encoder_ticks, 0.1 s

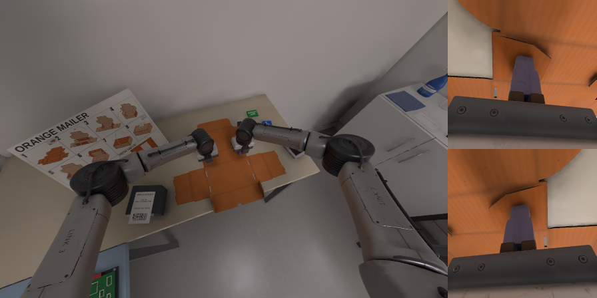R joints 72 29 -96 79 81 -69 44, 577 -146 19, -1 9 -100, 13 -99 -9, 0. L joints 72 14 -97 75 77 -70 71, 559 8 20, 2 -9 -100, 13 -99 9, 0. Torso joints 476. Base. Head -9 60. Camera 227 -10 679, 49 -8 -87, -16 -99 0
2867,2376,954,2943,2964,1263,2552,0,2864,2202,946,2900,2922,1253,2857,0,476,0,0,2048,1945,2732

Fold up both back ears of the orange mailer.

2863,2380,951,2949,2962,1266,2555,0,2857,2204,942,2905,2918,1257,2861,0,476,0,0,2048,1945,2732
